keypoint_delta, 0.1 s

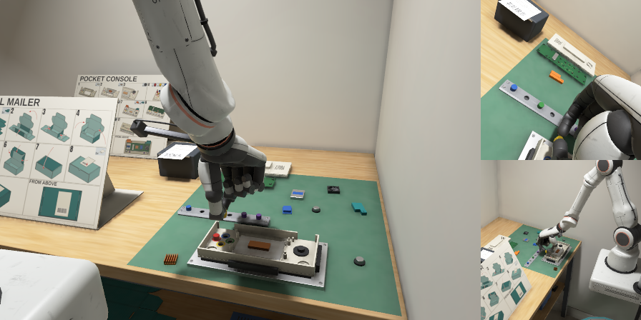R -44 344 588, -1 100 -2, 31 2 95, 0, tips 24 52 154, 26 80 157, 9 62 100, -14 58 89, -30 56 80. Base. Camera 1199, -1 36 93, 100 4 0

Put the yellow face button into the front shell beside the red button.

R497505467494498492498500491t500501500i500499499m500500501r500500500l501500500
